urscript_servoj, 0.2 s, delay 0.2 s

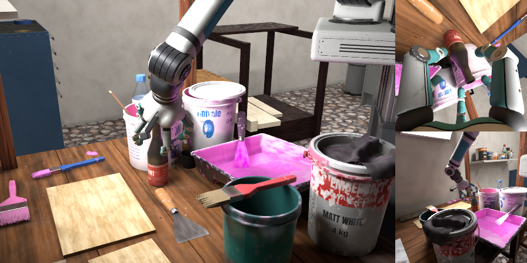R joints -56 64 72 -36 64 133, 506 418 164, 32 -47 -82, 47 -67 57, 95, tips 0 -55 147, 53 -17 147, 33 45 147, -33 45 146, -53 -17 147. Torso joints 807. Camera 125 1273 544, 29 -88 -38, -95 -31 0
servoj([-0.9722, 1.1148, 1.2507, -0.6362, 1.1104, 2.3198])
rq_move(102)
set_thumb([0.000, -0.055, 0.147])
set_index([0.053, -0.017, 0.147])
set_middle([0.033, 0.045, 0.147])
set_ring([-0.033, 0.045, 0.146])
set_little([-0.053, -0.017, 0.147])
set_torso([0.807])

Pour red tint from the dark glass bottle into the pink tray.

servoj([-0.9642, 1.1671, 1.2318, -0.6542, 1.0747, 2.3386])
set_thumb([0.000, -0.056, 0.147])
set_middle([0.033, 0.044, 0.147])
set_ring([-0.033, 0.044, 0.147])
